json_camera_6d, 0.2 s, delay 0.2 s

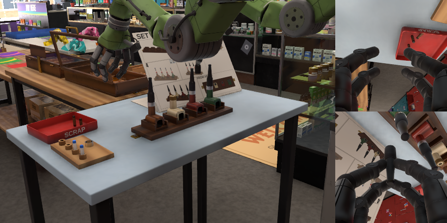R 88 -179 1216, -31 89 33, -7 32 -94, 7, tips 18 -12 146, 18 11 146, -18 5 145, -18 -6 146. L -177 -115 1080, -26 81 52, -63 26 -73, 36, tips 18 26 147, 18 -26 147, -18 -26 147, -18 26 147. Base. Camera 401, -3 -95 -32
{"right": {"position": [0.088, -0.179, 1.216], "rotation": [0.947, 0.318, 0.034, -0.074, 0.319, -0.945], "gripper": 0.007, "thumb": [0.018, -0.012, 0.146], "index": [0.018, 0.011, 0.146], "middle": [-0.018, 0.005, 0.145], "ring": [-0.018, -0.006, 0.146]}, "left": {"position": [-0.177, -0.115, 1.080], "rotation": [0.734, 0.518, -0.440, -0.626, 0.263, -0.734], "gripper": 0.036, "thumb": [0.018, 0.026, 0.147], "index": [0.018, -0.026, 0.147], "middle": [-0.018, -0.026, 0.147], "ring": [-0.018, 0.026, 0.147]}, "base": [0.000, 0.000, 0.000]}

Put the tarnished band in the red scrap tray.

{"right": {"position": [0.089, -0.179, 1.215], "rotation": [0.947, 0.318, 0.034, -0.074, 0.320, -0.945], "gripper": 0.000, "thumb": [0.018, 0.003, 0.139], "index": [0.016, -0.012, 0.134], "middle": [-0.018, -0.017, 0.133], "ring": [-0.018, 0.016, 0.134]}, "left": {"position": [-0.076, -0.129, 1.093], "rotation": [0.592, 0.555, -0.584, -0.782, 0.221, -0.583], "gripper": 0.037, "thumb": [0.018, 0.027, 0.147], "index": [0.018, -0.026, 0.147], "middle": [-0.018, -0.025, 0.147], "ring": [-0.018, 0.025, 0.147]}, "base": [0.000, 0.000, 0.000]}
